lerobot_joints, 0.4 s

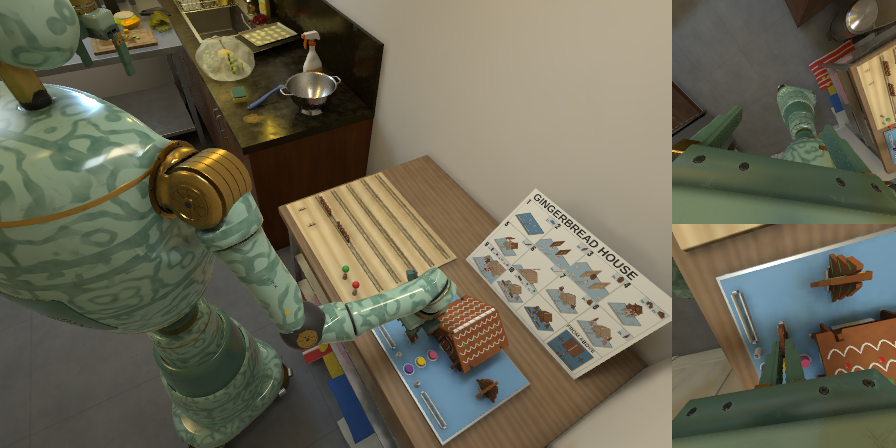R joints -16 28 55 81 67 -114 -60, 131 -645 77, 0 0 -100, 71 -71 0, 6. L joints 136 51 -110 117 158 -112 99, 347 223 520, 0 0 -100, 0 -100 0, 110. Torso joints 533. Base. Camera -287 -529 942, 62 16 -77, 29 -96 3
{"right_j1.pos": -15.8, "right_j2.pos": 27.5, "right_j3.pos": 54.9, "right_j4.pos": 80.8, "right_j5.pos": 66.9, "right_j6.pos": -114.0, "right_j7.pos": -59.7, "right_grip.pos": 5, "left_j1.pos": 136.4, "left_j2.pos": 50.5, "left_j3.pos": -110.3, "left_j4.pos": 117.0, "left_j5.pos": 158.4, "left_j6.pos": -112.3, "left_j7.pos": 98.7, "left_grip.pos": 100, "t1.pos": 532.5, "forward.pos": 0.0, "left.pos": 0.0, "turn_left.pos": 0.0}

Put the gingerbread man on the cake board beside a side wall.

{"right_j1.pos": -15.7, "right_j2.pos": 27.5, "right_j3.pos": 54.5, "right_j4.pos": 80.0, "right_j5.pos": 66.2, "right_j6.pos": -112.7, "right_j7.pos": -60.4, "right_grip.pos": 6, "left_j1.pos": 136.4, "left_j2.pos": 50.5, "left_j3.pos": -110.3, "left_j4.pos": 117.0, "left_j5.pos": 158.4, "left_j6.pos": -112.3, "left_j7.pos": 98.7, "left_grip.pos": 100, "t1.pos": 532.5, "forward.pos": 0.0, "left.pos": 0.0, "turn_left.pos": 0.0}
